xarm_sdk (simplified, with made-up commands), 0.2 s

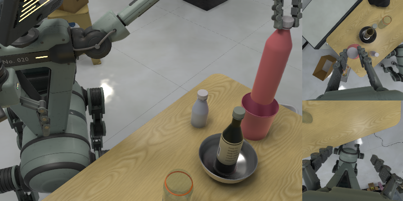R 482 11 1053, 0 0 -100, 0 -100 0, 116. L 342 684 1165, 40 -1 -92, -1 -100 1, 32. Camera 968 192 1573, -71 16 -69, 22 97 0
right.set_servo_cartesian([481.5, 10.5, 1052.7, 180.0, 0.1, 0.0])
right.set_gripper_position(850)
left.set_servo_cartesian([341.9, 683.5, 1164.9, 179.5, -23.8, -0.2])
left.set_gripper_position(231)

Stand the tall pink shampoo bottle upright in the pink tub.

right.set_servo_cartesian([481.3, 10.0, 1052.9, 180.0, 0.0, 0.0])
left.set_servo_cartesian([341.9, 683.6, 1162.9, 179.6, -23.8, -0.2])
left.set_gripper_position(179)
